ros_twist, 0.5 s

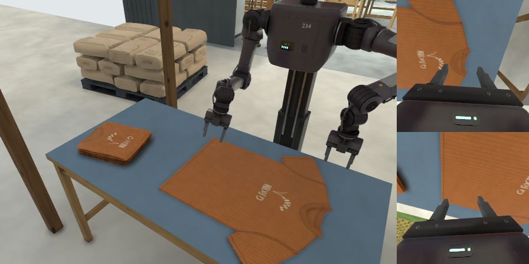R 500 -187 226, 22 -12 -97, -27 95 -18, 70. L 399 320 248, 0 0 -100, 0 100 0, 70. Base. Camera 1375 351 962, -67 -48 -57, -57 82 -1

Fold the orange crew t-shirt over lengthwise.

right_twist: {linear: {x: 0.172, y: -0.220, z: -0.017}, angular: {x: -0.28, y: 0.29, z: 1.01}}
right_gripper: {position: 0.070}
left_twist: {linear: {x: 0.000, y: 0.001, z: 0.000}, angular: {x: 0.00, y: 0.00, z: 0.00}}
left_gripper: {position: 0.070}
cmd_vel: {linear: {x: 0.000, y: 0.000}, angular: {z: 0.000}}
